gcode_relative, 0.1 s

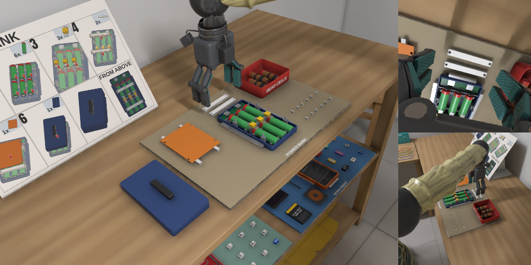R 791 241 60, -1 -1 -100, 35 -94 0, 98. Camera 103 533 556, 73 -24 -64, -39 -92 -9

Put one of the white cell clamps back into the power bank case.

G91 G1 X6.8 Y1.6 Z-5.9 A0.0 B-0.1 C-0.5 S97.6
